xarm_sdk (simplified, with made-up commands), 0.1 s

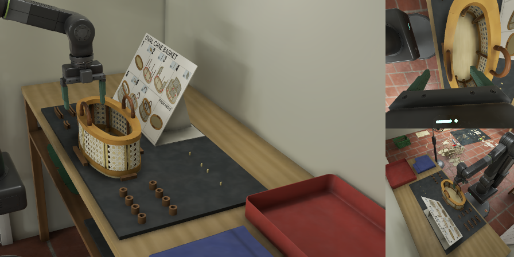R 375 -102 199, 1 -1 -100, 100 -3 1, 100. Base. Camera -58 -1510 824, 45 78 -44, 87 -49 4
arm.set_servo_cartesian([375.1, -101.9, 198.9, 179.5, 0.4, 88.5])
arm.set_gripper_position(774)
base.move(0.0, 0.0, 0.0)

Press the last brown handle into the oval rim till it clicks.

arm.set_servo_cartesian([374.6, -101.7, 235.6, 179.5, 0.4, 88.5])
arm.set_gripper_position(848)
base.move(-0.1, 0.2, 0.0)
